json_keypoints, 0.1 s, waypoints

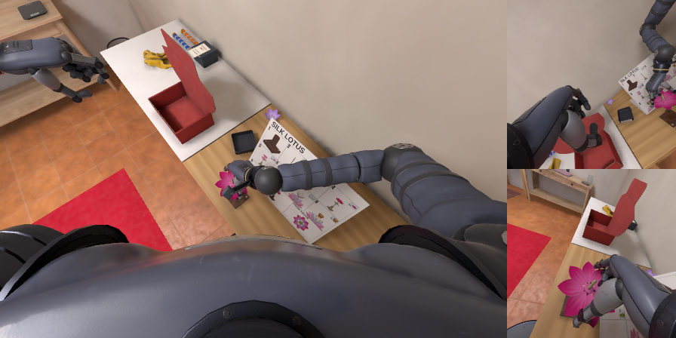R 337 73 180, -12 25 -96, 88 48 1, 73, tips 15 -13 123, 15 106 124, 6 43 73, -10 40 65, -22 39 59. L 443 346 494, 15 -31 -94, -48 81 -35, 17, tips 17 -25 107, 17 -69 108, 6 -44 75, -10 -40 66, -21 -39 59. Base. Head 0 66. Camera 110 0 805, 41 0 -91, 0 -100 0
{"right": {"points": [351.8, 43.1, 295.1, 296.0, 51.2, 179.4, 377.8, 95.4, 180.4], "thumb": [15.3, -13.2, 122.7], "index": [15.3, 106.2, 123.5], "middle": [6.4, 43.4, 73.2], "ring": [-9.7, 40.3, 64.9], "little": [-21.5, 39.1, 58.7]}, "left": {"points": [425.2, 383.7, 606.8, 434.5, 361.0, 487.9, 452.0, 331.4, 500.6], "thumb": [17.0, -24.6, 106.7], "index": [17.0, -69.0, 107.8], "middle": [6.3, -43.7, 74.7], "ring": [-9.6, -40.4, 65.8], "little": [-21.2, -39.4, 59.2]}, "base": [0.0, 0.0, 0.000], "head": [0.001, 1.150]}

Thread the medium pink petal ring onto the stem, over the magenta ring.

{"right": {"points": [351.8, 44.1, 295.5, 296.4, 51.4, 179.7, 377.5, 95.3, 180.4], "thumb": [15.2, -12.3, 122.6], "index": [15.3, 105.3, 123.5], "middle": [6.4, 43.4, 74.2], "ring": [-9.8, 40.4, 64.8], "little": [-21.5, 39.2, 58.2]}, "left": {"points": [425.7, 383.3, 606.6, 434.5, 361.1, 487.5, 452.3, 330.7, 500.4], "thumb": [16.9, -24.7, 106.7], "index": [16.6, -69.4, 107.7], "middle": [6.3, -43.7, 74.8], "ring": [-9.6, -40.3, 65.1], "little": [-21.0, -39.4, 59.2]}, "head": [0.019, 1.148]}
